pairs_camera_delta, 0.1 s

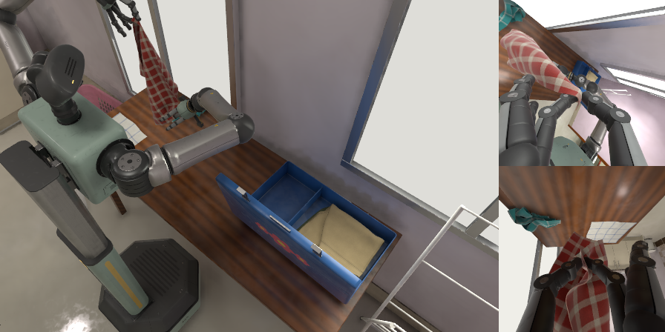R -317 -234 1660, -56 10 82, -60 64 -48, 0, tips 0 -7 145, 23 84 143, 0 7 148, -23 78 145. L -419 -543 1368, 70 53 47, 68 -31 -66, 0, tips 0 8 145, 23 -77 146, 0 -7 148, -23 -78 145. Base. Camera 1452, 0 -60 -80

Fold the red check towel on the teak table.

R: position x=+15 y=+10 z=-15 rotation rx=-1.6 ry=+1.5 rz=-0.5 thumb thumb_x=+0 thumb_y=+15 thumb_z=-8 index index_x=+0 index_y=+5 index_z=-4 middle middle_x=+0 middle_y=-23 middle_z=-12 ring ring_x=+0 ring_y=+0 ring_z=+0 | L: position x=-5 y=+10 z=+11 rotation rx=-0.1 ry=-3.6 rz=-4.8 thumb thumb_x=+0 thumb_y=-15 thumb_z=-7 index index_x=+0 index_y=+0 index_z=+0 middle middle_x=+0 middle_y=+24 middle_z=-13 ring ring_x=+0 ring_y=+0 ring_z=+0 | base forward=+0 left=+0 turn_left=+0.0
